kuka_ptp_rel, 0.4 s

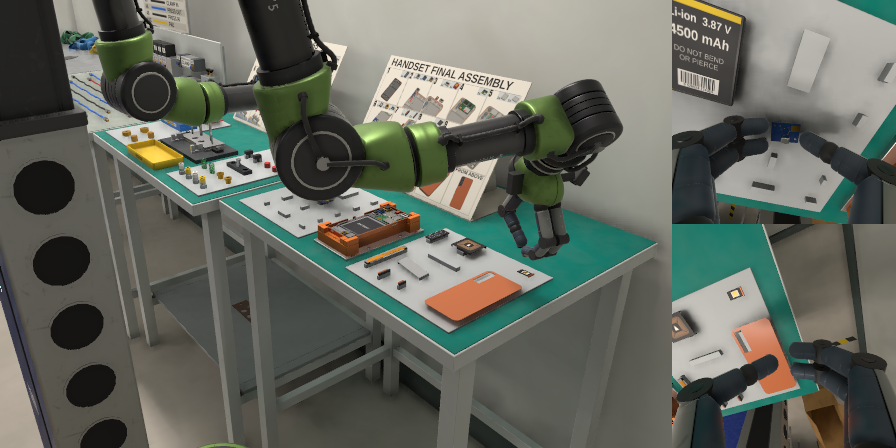R joints 26 7 92 40 -103 87, 483 -337 93, 0 0 -100, -26 -97 0, 10, tips 0 -14 129, 12 13 131, -12 13 131. L joints 5 0 86 40 -82 93, 473 181 12, 0 0 -100, 21 -98 0, 29, tips 0 24 129, 12 -23 131, -12 -22 131. Torso joints 735. Base. Camera -229 -817 527, 54 73 -43, 80 -60 -2

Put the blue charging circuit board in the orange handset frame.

R: GRIP(10.2)
L: PTP_REL {A1 -0.04, A2 0.06, A3 -0.64, A4 0.06, A5 0.47, A6 -0.35}
L: GRIP(29.1)
